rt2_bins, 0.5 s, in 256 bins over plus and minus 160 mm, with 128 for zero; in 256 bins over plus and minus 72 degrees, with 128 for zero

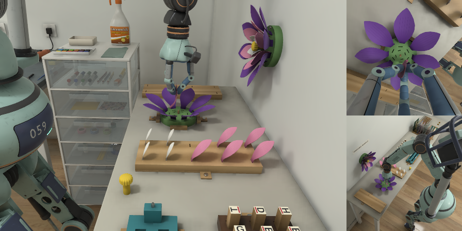R 400 178 99, -2 -1 -100, -99 -15 2, 2, tips 0 -10 146, 7 4 146, -8 4 145. Base. Camera 481 -534 365, -10 89 -44, 99 13 3

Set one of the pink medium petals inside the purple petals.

0 128 128 122 128 128 128 255 128 128 128 128 128 128 128 128 128 128 128 128
